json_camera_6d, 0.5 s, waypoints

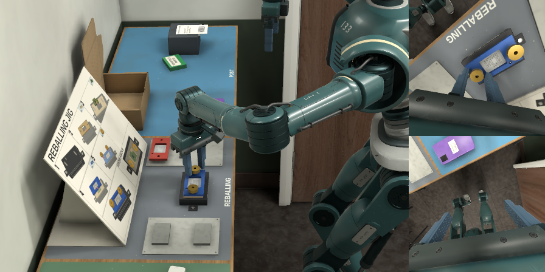R 195 -285 1856, 4 82 57, 23 -56 80, 110. L -25 83 1698, 5 82 57, -78 39 -50, 33. Base. Camera 1929, -4 -82 -57
{"right": {"position": [0.195, -0.285, 1.856], "rotation": [-0.973, -0.098, 0.211, 0.229, -0.559, 0.797], "gripper": 0.110}, "left": {"position": [-0.025, 0.083, 1.698], "rotation": [0.628, 0.418, -0.656, -0.777, 0.388, -0.497], "gripper": 0.033}, "base": [0.000, 0.000, 0.000]}

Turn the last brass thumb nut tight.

{"right": {"position": [0.196, -0.285, 1.856], "rotation": [-0.973, -0.098, 0.211, 0.229, -0.559, 0.797], "gripper": 0.110}, "left": {"position": [-0.026, 0.081, 1.697], "rotation": [0.981, -0.146, 0.129, 0.189, 0.550, -0.814], "gripper": 0.033}, "base": [0.000, 0.000, 0.000]}
